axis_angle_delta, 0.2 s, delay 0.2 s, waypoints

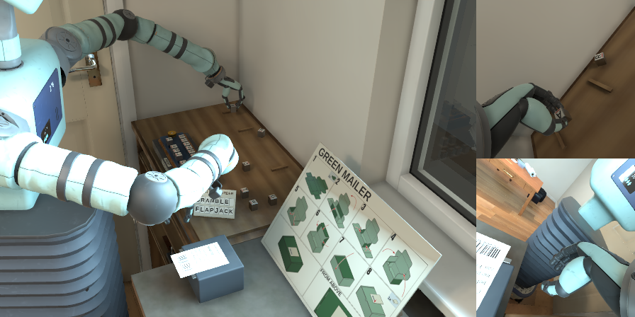R 361 -54 113, -3 -2 -100, -100 6 3, 30, tips 12 18 104, 21 61 106, 5 61 105. L 505 613 65, 0 0 -100, -96 -26 0, 14, tips 13 -26 104, 20 -52 105, 6 -53 104. Base. Camera 486 -1051 933, 2 84 -55, 100 -2 0

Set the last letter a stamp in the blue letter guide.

right position: 0.0 0.0 0.0; rotation: -0.93 -0.36 -0.10 0.2; gripper: 3.0; thumb: 0.0 0.0 0.0; index: 0.0 -0.1 0.0; middle: 0.0 0.1 0.0
left position: -3.2 -6.9 1.3; rotation: -0.01 0.00 -1.00 35.4; gripper: 0.0; thumb: 0.2 -1.4 -0.5; index: -0.1 0.7 -0.2; middle: 0.0 0.6 -0.2
base: 0.0 0.0 0.0
